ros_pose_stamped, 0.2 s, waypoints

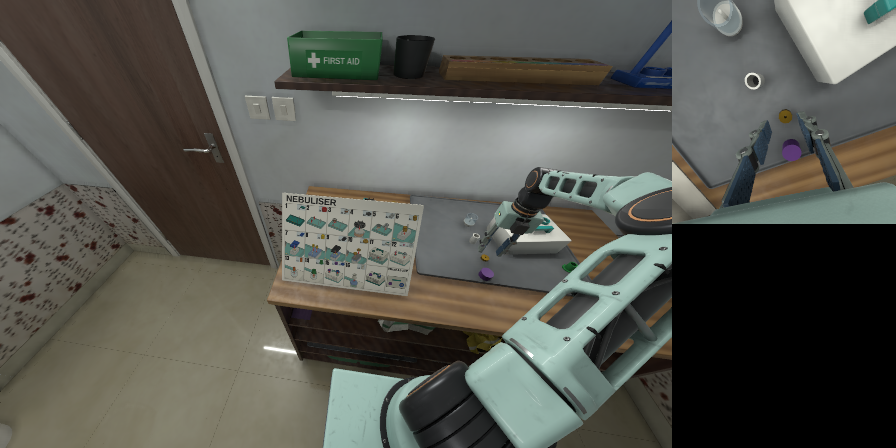R 548 -328 70, 0 0 -100, -17 -98 0, 47. Base. Camera -1 146 690, 69 9 -72, 13 -99 0
pose: {position: {x: 0.5480, y: -0.3278, z: 0.0701}, orientation: {x: -0.996, y: 0.087, z: -0.001, w: 0.002}}
gripper: {position: 0.0471}
base: {forward: 0.0000, left: 0.0000, turn_left: 0.000}

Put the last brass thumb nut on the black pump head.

pose: {position: {x: 0.5470, y: -0.3297, z: 0.0508}, orientation: {x: -0.996, y: 0.087, z: 0.001, w: 0.001}}
base: {forward: 0.0000, left: -0.0002, turn_left: 0.000}
